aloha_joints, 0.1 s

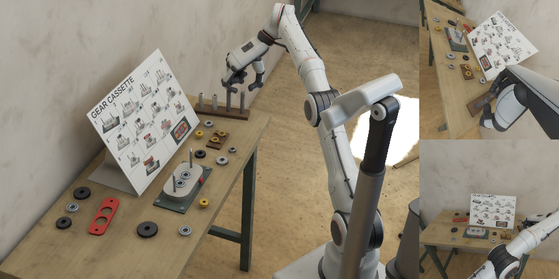R joints 22 51 32 -3 122 -131, 733 -123 103, 1 3 -100, 30 95 3, 21, tips 24 37 155, 24 96 157, 9 62 105, -14 57 94, -30 55 85. Torso joints 325. Base. Camera -624 947 1246, 65 -44 -62, -57 -82 -1
[0.386, 0.882, 0.560, -0.051, 2.127, -2.289, 0.15, 0.024, 0.037, 0.155, 0.024, 0.096, 0.157, 0.009, 0.062, 0.105, -0.014, 0.057, 0.094, -0.030, 0.055, 0.085, 0.325, 0.000, 0.000, 0.000]

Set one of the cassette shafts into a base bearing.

[0.386, 0.873, 0.587, -0.041, 2.105, -2.289, 0.11, 0.025, 0.042, 0.155, 0.025, 0.091, 0.157, 0.009, 0.062, 0.105, -0.014, 0.057, 0.094, -0.030, 0.056, 0.084, 0.325, 0.000, 0.000, 0.000]
